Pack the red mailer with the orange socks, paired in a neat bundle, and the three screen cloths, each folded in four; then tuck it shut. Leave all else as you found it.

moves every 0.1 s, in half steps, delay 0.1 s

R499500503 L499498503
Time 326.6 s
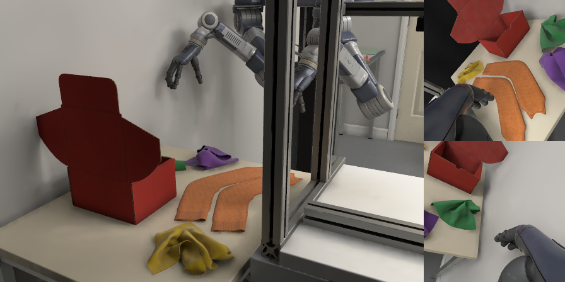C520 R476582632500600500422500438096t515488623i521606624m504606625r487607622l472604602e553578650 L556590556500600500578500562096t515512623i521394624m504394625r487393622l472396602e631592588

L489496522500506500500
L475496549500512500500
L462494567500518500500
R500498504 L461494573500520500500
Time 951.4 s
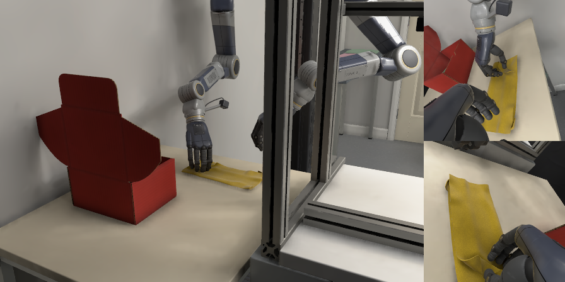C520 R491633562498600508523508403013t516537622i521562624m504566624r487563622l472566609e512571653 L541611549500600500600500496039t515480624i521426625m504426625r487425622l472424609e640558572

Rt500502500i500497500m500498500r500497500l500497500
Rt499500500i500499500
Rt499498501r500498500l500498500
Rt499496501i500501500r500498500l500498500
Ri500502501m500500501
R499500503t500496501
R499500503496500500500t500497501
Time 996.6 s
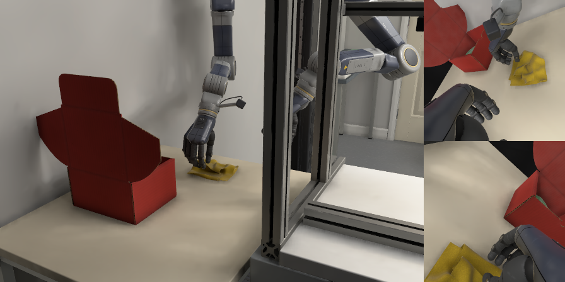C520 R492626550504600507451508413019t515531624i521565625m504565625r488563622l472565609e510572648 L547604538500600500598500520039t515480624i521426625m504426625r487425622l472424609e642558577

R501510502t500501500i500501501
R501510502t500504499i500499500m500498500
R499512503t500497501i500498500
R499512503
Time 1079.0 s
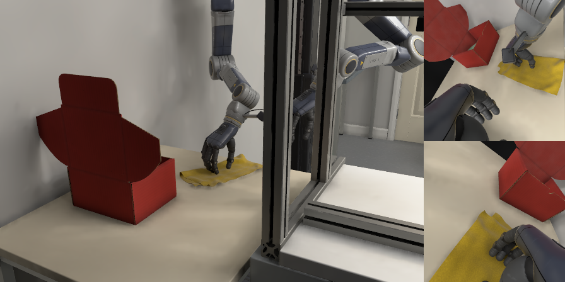C520 R505633557498600499423498436036t515521624i521572625m504573625r488570622l472572609e508571651 L558601538500600500598500520039t514480624i521426625m504426625r487426622l472423609e650552581

Rm500498500r500498500l500498500
R498502505i500497500m500498500r500498500l500498500
Rt500502500i500497500m500498500r500497500l500497500
Rt500502500m500498500
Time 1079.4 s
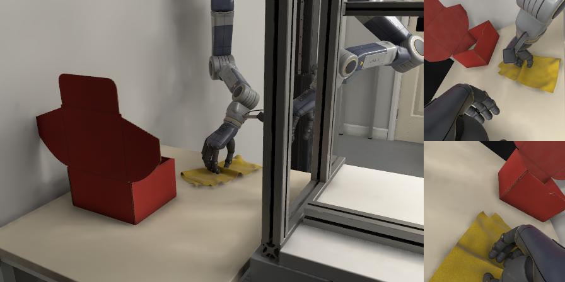C520 R505634557498600498423498436023t516531622i521567624m504570624r488567622l472569609e508571652 L558601537500600500598500520039t514480624i521426625m504426625r487426622l472423609e650552581

R500502504499500503500t500502500i500498500m500498500r500498500l500498500
Rt500503500i500498500m500498500r500498500l500498500
Ri500497500m500498500r500498500l500498500
Rt500502500m500498500l500498500
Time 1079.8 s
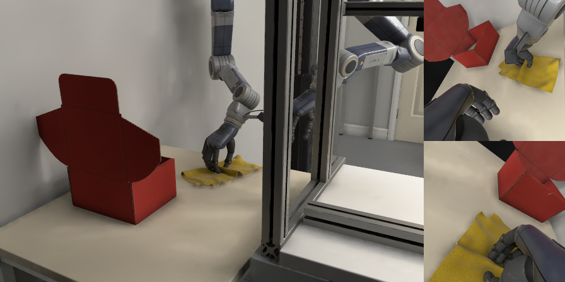C520 R505634557497600498424496436018t516533622i521565625m504567624r488565622l472567609e508571652 L558601537500600500598500520039t514480624i521426625m504426625r487426622l472423609e650552581

R499502503498500501500t500502500i500497499m500498500r500498500l500498500
Rt500502500m500498500r500498500l501498500
Rt500502500r500498500
R500502504499500503500t500502500i500499500m500498500r500498500l500498500
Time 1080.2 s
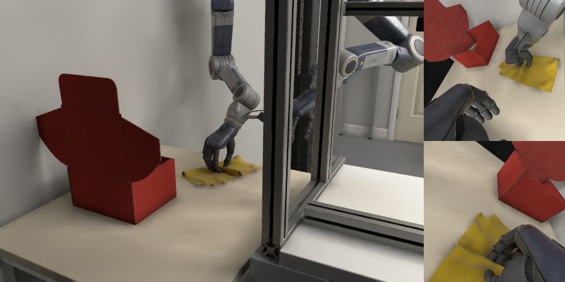C520 R505634557497600497424495436013t516535622i521562624m504565624r488562622l472564609e508571652 L558601537500600500598500520039t514480624i521426625m504426625r487426622l472423609e650552581

R500502504497500504500i500498500
Rt500502500l500498500
R499502503498500501500m500499500r500499500
Ri500498500m500499500
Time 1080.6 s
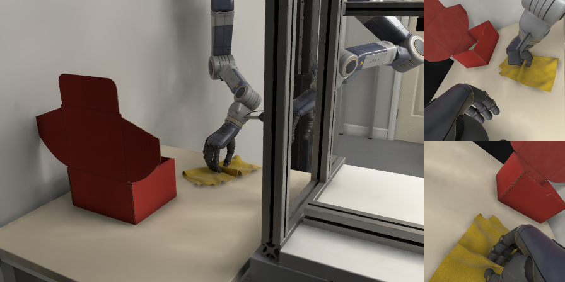C520 R505634557495600496424494436009t516537622i521560624m504563624r488560622l472562609e508571652 L558601537500600500598500520039t514480624i521426625m504426625r487426622l472423609e650552581

Rt500501500m500498500r500498500l500499500
Rt500501500l500499500
Rt500502500i500498500l500498500
Rm500499500r500499500
Rr500499500
Rt500502499i500498499m500498500r500498500l500499500
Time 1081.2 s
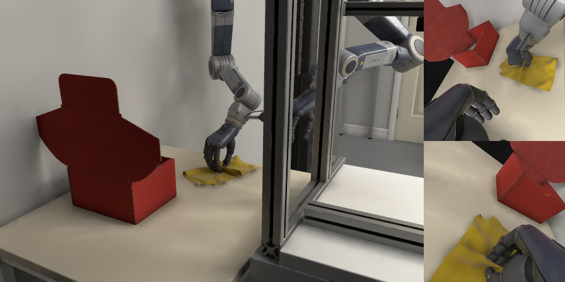C520 R505634557495600495424493436005t516539622i521558624m504561624r488558622l472559609e508571652 L558601537500600500598500520039t514480624i521426625m504426625r487426622l472423609e650552581

Rt500504499i500497499m500498500l500499500
Rt500505499m500498500
R499500503i500497500
Rt500505498i500496499m500498499r500499500l500499500
Rm500498499
Ri500495499m500497500r500498500l500498500
Rt500505499m500498500
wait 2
Rt500506498i499495498m500498499r500499500l500499500
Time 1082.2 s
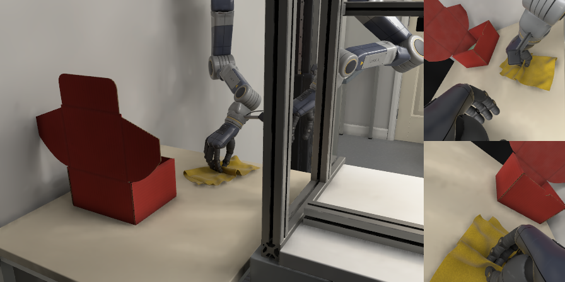C520 R505633557495600495424493436001t516541622i521557625m504558624r488554622l472556609e508571652 L558601537500600500598500520039t514480624i521426625m504426625r487426622l472423609e650552581

hold
Rt500506498
hold
Rm500498500
hold
R500500504
hold
R501500502m500498499
Rt500506498
R499498503
R499494503
R499492503
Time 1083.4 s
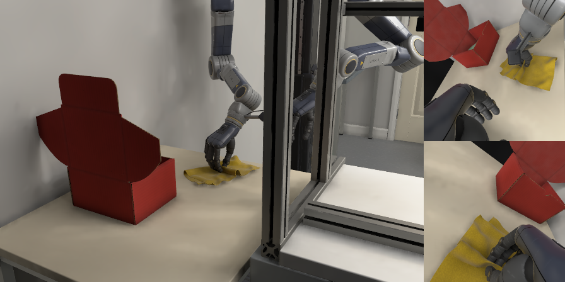C520 R505633557495600496424493436001t516541622i520557625m504557624r488553622l472555609e508571653 L558601537500600500598500520039t514480624i521426625m504426625r487426622l472423609e650552581

R501490502
R501488502
R501488502
R499488503
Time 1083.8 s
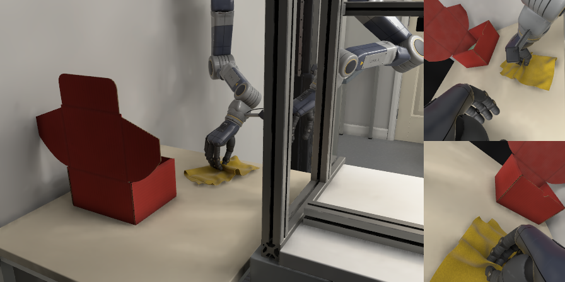C520 R505631557495600496424493436001t516541622i520557625m504557624r488553622l472555609e508571653 L558601537500600500598500520039t514480624i521426625m504426625r487426622l472423609e650552581

R498482501500498500500
R496474500
R496470500500498500500
R496468500
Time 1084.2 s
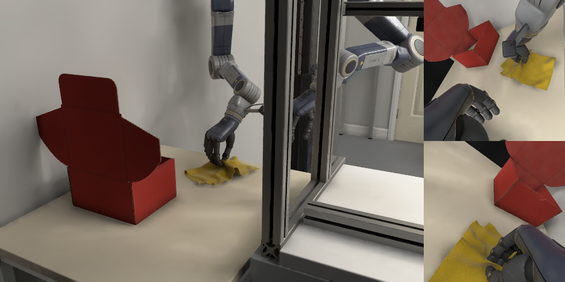C520 R505628557495600496424493435001t516541622i520557625m504557624r488553622l472555609e508571654 L558601537500600500598500520039t514480624i521426625m504426625r487426622l472423609e650552581

R497468499498498501500
R497468502
R497468502500498500500
R496468500500496500500
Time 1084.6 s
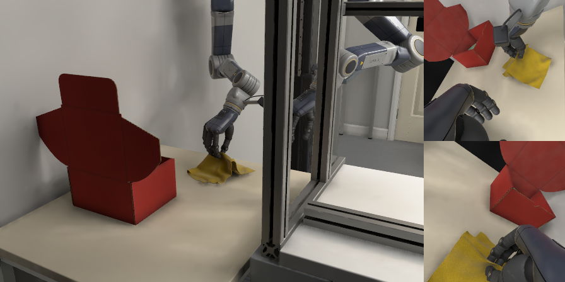C520 R504621557494600495425492434001t516541622i520557625m504557624r488553622l472555609e508571654 L558601537500600500598500520039t514480624i521426625m504426625r487426622l472423609e650552581

R495470498500494500500
R492472498500494500500
R491472496498492501500
R491470496498492501500
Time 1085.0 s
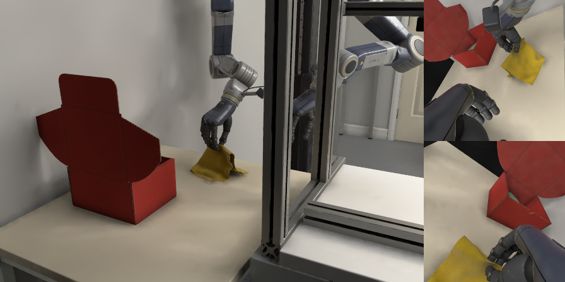C520 R503614556495600495428493431001t516541622i520557625m504557624r488553622l472555609e508571655 L558601537500600500598500520039t514480624i521426625m504426625r487426622l472423609e650552581

R492470498500492500500
R491470496500492500500
R491470496498492501500
R491472496498494501500
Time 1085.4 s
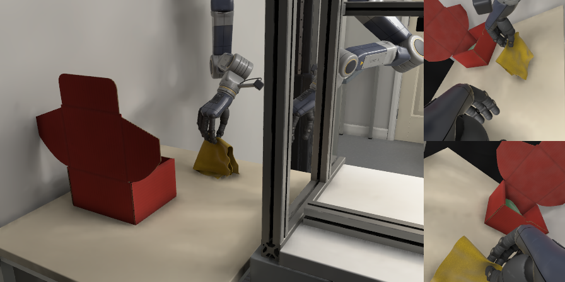C520 R501608555495600494432492427001t516541622i520557625m504557624r488553622l472555609e509571655 L558601537500600500598500520039t514480624i521426625m504426625r487426622l472423609e650552581

R494472497498494501500
R491470496498492501500
R491470496500492500500
R492472498500492500500
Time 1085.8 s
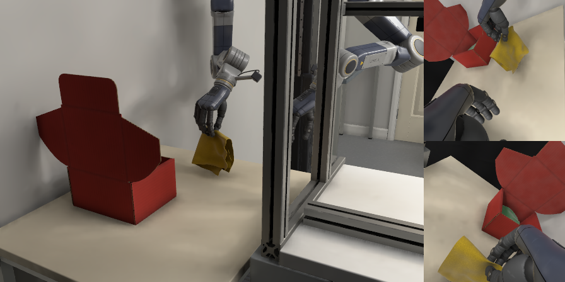C520 R499602553494600493436491423001t516542622i520557625m504557624r488553622l472555609e509571654 L558601537500600500598500520039t514480624i521426625m504426625r487426622l472423609e650552581

R496482500
R498494501
hold
hold
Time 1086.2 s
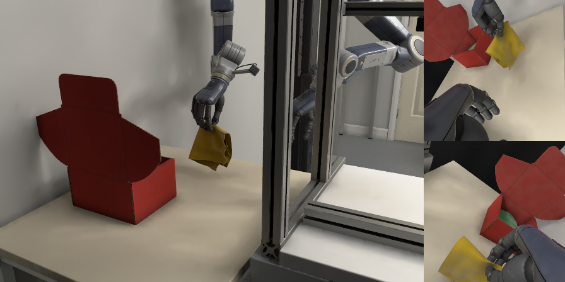C520 R498598553494600493439491421001t516542622i520557625m504557624r488553622l472555609e509571653 L558601537500600500598500520039t514480624i521426625m504426625r487426622l472423609e650552581

hold
hold
hold
hold
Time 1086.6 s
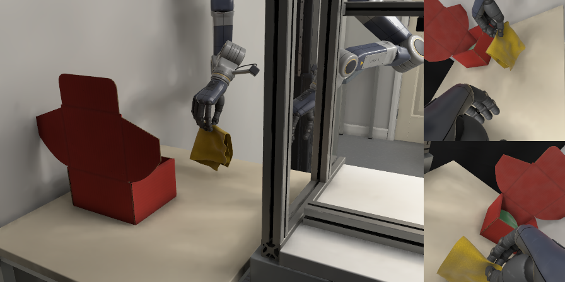C520 R498598553494600493439491421001t516542622i520557625m504557624r488553622l472555609e509571653 L558601537500600500598500520039t514480624i521426625m504426625r487426622l472423609e650552581

hold
hold
hold
hold
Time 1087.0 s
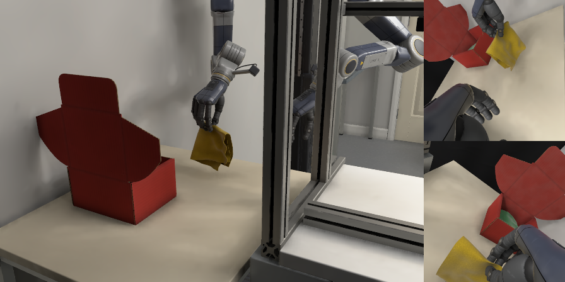C520 R498598553494600493439491421001t516542622i520557625m504557624r488553622l472555609e509571653 L558601537500600500598500520039t514480624i521426625m504426625r487426622l472423609e650552581

hold
hold
hold
hold
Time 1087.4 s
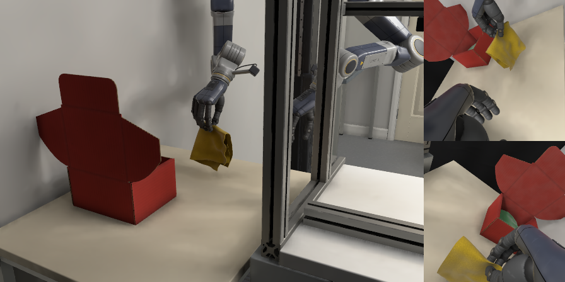C520 R498598553494600493439491421001t516542622i520557625m504557624r488553622l472555609e509571653 L558601537500600500598500520039t514480624i521426625m504426625r487426622l472423609e650552581

hold
hold
hold
hold
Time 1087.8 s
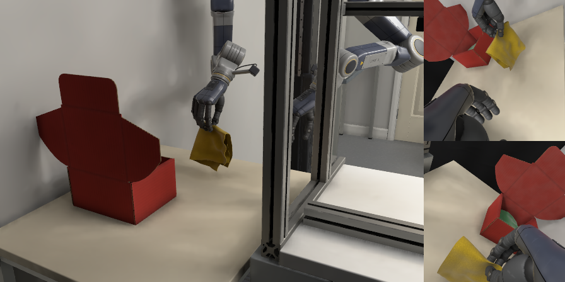C520 R498598553494600493439491421001t516542622i520557625m504557624r488553622l472555609e509571653 L558601537500600500598500520039t514480624i521426625m504426625r487426622l472423609e650552581

R484492500498494501500
R469484499498490501500
R464482497498488501500
R466480496497486502500
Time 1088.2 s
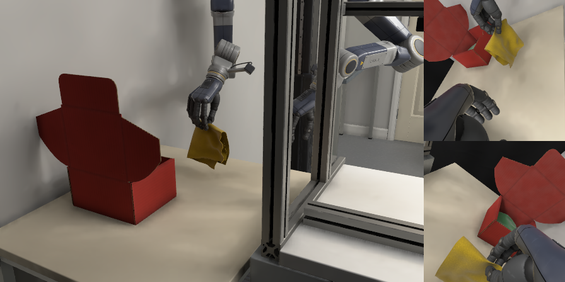C520 R494596552494600492443490418000t516542622i520557625m504557624r488553622l472555609e509571653 L558601537500600500598500520039t514480624i521426625m504426625r487426622l472423609e650552581

R464482497497488502500
R464482497497488502500
R466480496497488502500
R466482496497486502500
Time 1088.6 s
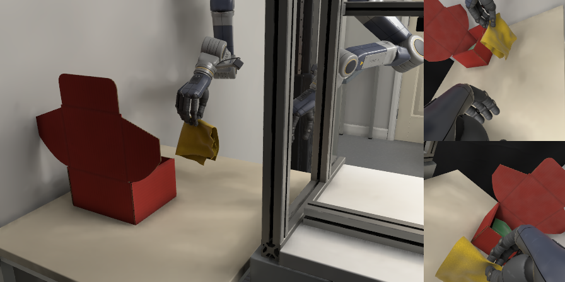C520 R486592551494599489452488413000t516542622i520557625m504557624r488553622l472555609e511571653 L558601537500600500598500520039t514480624i521426625m504426625r487426622l472423609e650552581

R464484497497486502500
R464484497498488501500
R465486495498490501500
R466492492498492501500
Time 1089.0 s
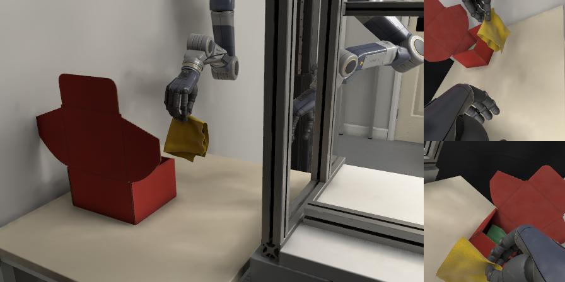C520 R478589549494599487460486409000t516542622i520557625m504557624r488553622l472555609e511572650 L558601537500600500598500520039t514480624i521426625m504426625r487426622l472423609e650552581

R466494489498494501500
R466494489498494501500
R466492489497492499500
R467492491497492499500
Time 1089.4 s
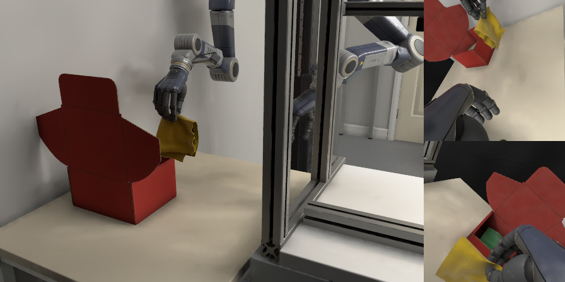C520 R471588546494599486465485407000t516542622i520557625m504557624r488553622l472555609e510572644 L558601537500600500598500520039t514480624i521426625m504426625r487426622l472423609e650552581

R466494492498494501500
R465494490497494502500
R466494489497492502500
R468494488498492501500
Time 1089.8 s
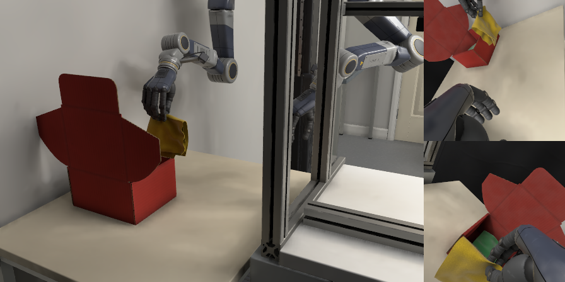C520 R463586544495598483471483406000t516542622i520557625m504557624r488553622l472555609e508572638 L558601537500600500598500520039t514480624i521426625m504426625r487426622l472423609e650552581

R472498486498496501500
R476504481497500502500
R478504478494500501500e498496476
R480504477494500501500
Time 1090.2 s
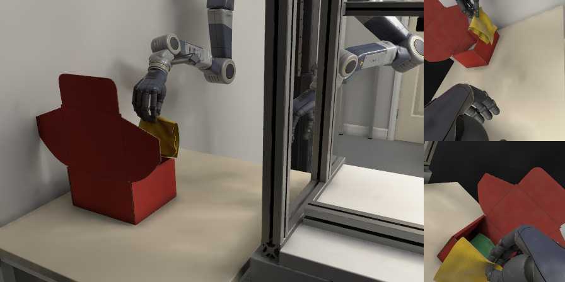C520 R457587539494598482473481406000t516542622i520557625m504557624r488553622l472555609e506571633 L558601537500600500598500520039t514480624i521426625m504426625r487426622l472423609e650552581

R482506476
R478506478497500502500
R478504478495500503500
R478504478494500501500
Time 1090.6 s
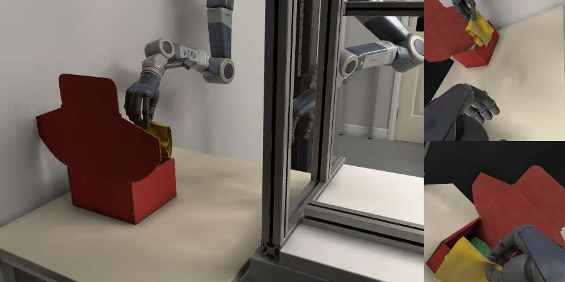C520 R453588534493597479474478406000t516542622i520557625m504557624r488553622l472555609e505570628 L558601537500600500598500520039t514480624i521426625m504426625r487426622l472423609e650552581

R484510479494500501500
R486512480
R487514482497502502500
R487514482
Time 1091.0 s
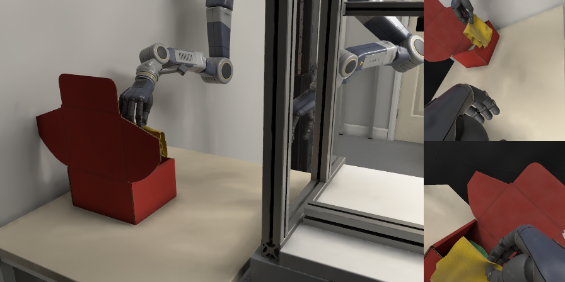C520 R449590528493597475474474407000t516542622i520557625m504557624r488553622l472555609e503569625 L558601537500600500598500520039t514480624i521426625m504426625r487426622l472423609e650552581

R487514482497500502500
R486514480494500501500
R489514481
R489514481497500502500
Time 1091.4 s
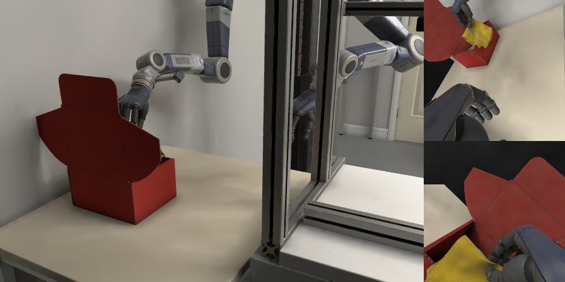C520 R446594524492596473474471408000t516542622i520557625m504557624r488553622l472555609e502569622 L558601537500600500598500520039t514480624i521426625m504426625r487426622l472423609e650552581

R487516482497500502500
R488518484497500502500
R488516484496502500500
R488518484496502500500
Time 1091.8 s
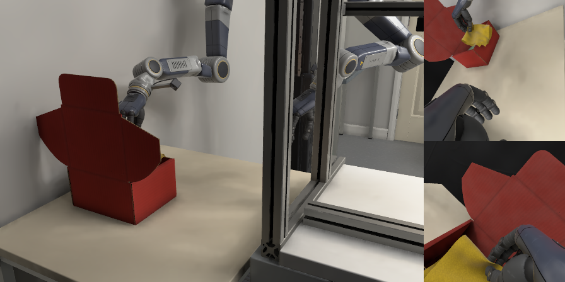C520 R444598519491595471474469409000t516542622i520557625m504557624r488553622l472555609e500568619 L558601537500600500598500520039t514480624i521426625m504426625r487426622l472423609e650552581

R488520484497502502500
R490518483497500502500
R490518483497500502500
R490518483497502502500
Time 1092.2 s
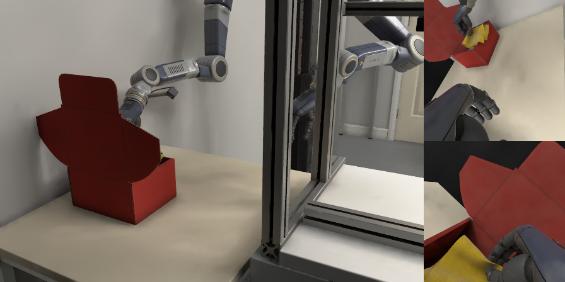C520 R441602515490594468473467410000t516542622i520557625m504557624r488553622l472555609e498566617 L558601537500600500598500520039t514480624i521426625m504426625r487426622l472423609e650552581

R491516484496502500500
R490514487494502501500
R491512489
R491512489497500502500
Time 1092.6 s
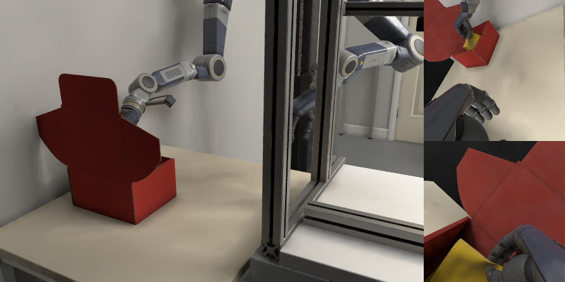C520 R439606511489593465472464411000t516542622i520557625m504557624r488553622l472555609e497565614 L558601537500600500598500520039t514480624i521426625m504426625r487426622l472423609e650552581

R490512487495500503500
R490512487494502501500
R493510488494502501500
R493512488
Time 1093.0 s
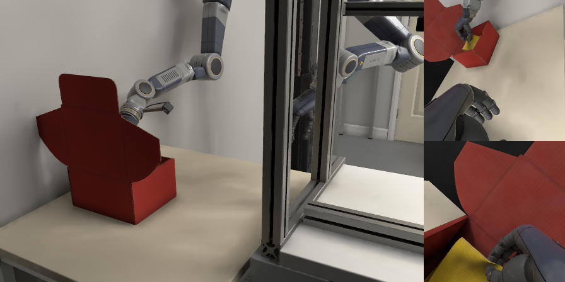C520 R437609507488592462472460412000t516542622i520557625m504557624r488553622l472555609e494564612 L558601537500600500598500520039t514480624i521426625m504426625r487426622l472423609e650552581

R492510486497500502500
R490510487495502503500
R491510489494502501500
R493510488494502501500
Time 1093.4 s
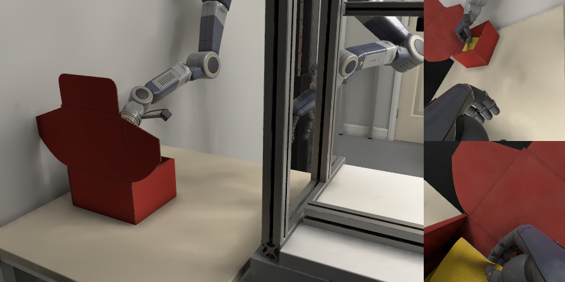C520 R435612504486590460472457414000t516542622i521557625m504557624r488553622l472555609e492562609 L558601537500600500598500520039t514480624i521426625m504426625r487426622l472423609e650552581

R493510488
R491508489497502502500
R494504494
hold
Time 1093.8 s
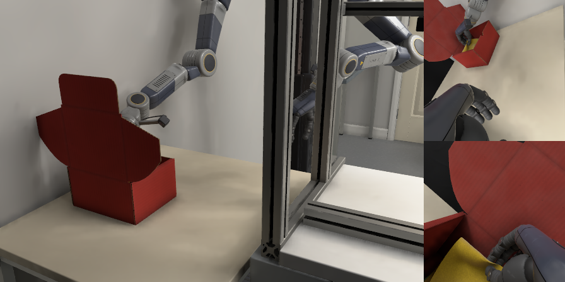C520 R433614501485589457471454416000t516542622i521557625m504557624r488553622l472555609e489559606 L558601537500600500598500520039t514480624i521426625m504426625r487426622l472423609e650552581

hold
hold
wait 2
R501496502
hold
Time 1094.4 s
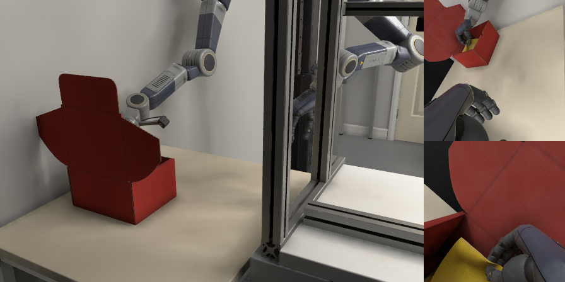C520 R433614501485589457471454416000t516542622i521557625m504557624r488553622l472555609e489559606 L558601537500600500598500520039t514480624i521426625m504426625r487426622l472423609e650552581

hold
hold
R502498503502500499500
R501500502503500498500
R501500502503500498500t500503499i500496499m500499500r500502500l500502500
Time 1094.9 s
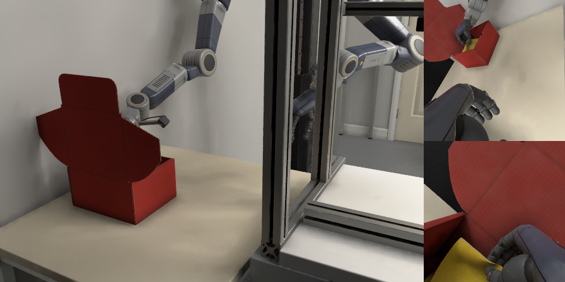C520 R433614501485589457471455416000t516542622i521557625m504557624r488553622l472555609e489559606 L558601537500600500598500520039t514480624i521426625m504426625r487426622l472423609e650552581

R499500503504500500500t499495501i500502500m500503501r500506500l500506500
R501498502504500500500t499490502i500505501m500505501r500509500l500508500
Rt499489502i500506501m500506501r500508500l500508500
R501496502502500499500t500491501i500506500m500505500r500506500l500507500
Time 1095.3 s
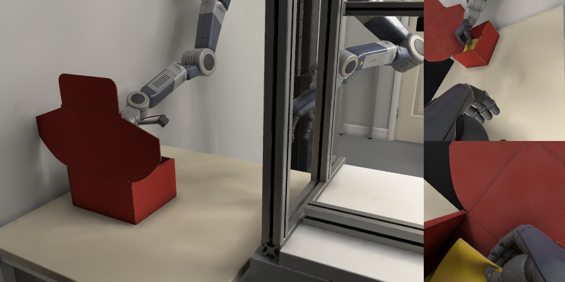C520 R433614501486591460471458414007t515537623i521559625m504559625r488559622l472561609e489559605 L558601537500600500598500520039t514480624i521426625m504426625r487426622l472423609e650552581

R499496503503500498500r500504500
Rt500496500i500504500m500504500r500504500l500504500
R498496501502500499500m500504500
Rm500504500
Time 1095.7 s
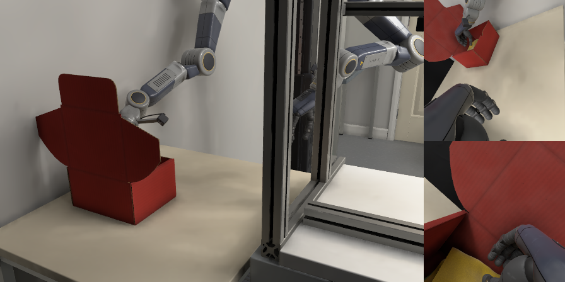C520 R433614501487592462471460413021t515529624i521565625m504564625r488566622l472568609e488558605 L558601537500600500598500520039t514480624i521426625m504426625r487426622l472423609e650552581

R501494502m500503500
R501488502
R501482502
R501480502502502499500
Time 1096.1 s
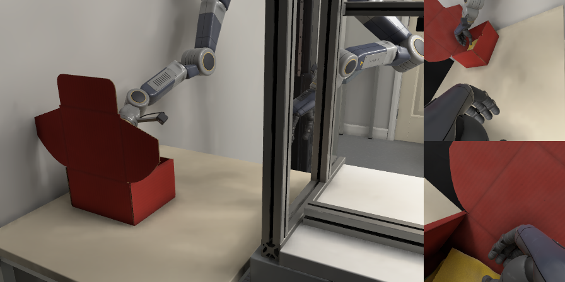C520 R433613501487592463471460413025t515527624i521567625m504568625r488567622l472569609e489558605 L558601537500600500598500520039t514480624i521426625m504426625r487426622l472423609e650552581

R501480502
R501480502m500499500
R501480502
R501480502502502499500m500499500
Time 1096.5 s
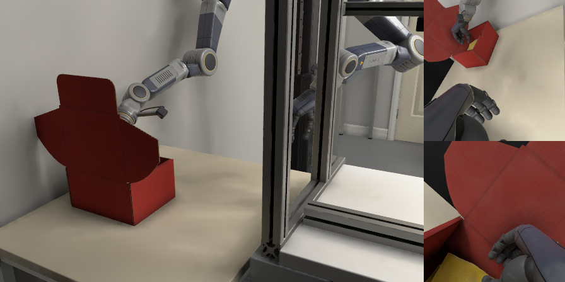C520 R433609501487592463470461413026t515527624i521567625m504568625r488567622l472569609e490559605 L558601537500600500598500520039t514480624i521426625m504426625r487426622l472423609e650552581

R502480503m500499500
R505478509503502498500
R508476514508504498500
R509474516510504497500
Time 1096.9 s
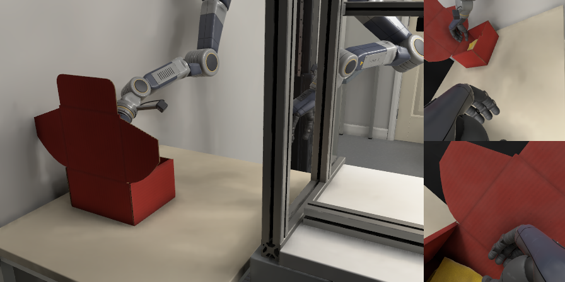C520 R433605501487593465468463413025t515527624i521567625m504567625r488567622l472569609e491559605 L558601537500600500598500520039t514480624i521426625m504426625r487426622l472423609e650552581

R507474517510504497500
R507476517510506497500
R509476516507506496500
R507476517507504496500
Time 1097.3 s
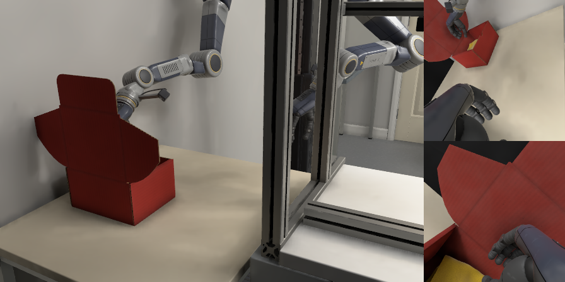C520 R435600505488595472464470412025t515527624i521567625m504567625r488567622l472569609e494560605 L558601537500600500598500520039t514480624i521426625m504426625r487426622l472423609e650552581

R510476517509504495500
R511480519510504497500
R510484522511504496500
R511484524510502494500
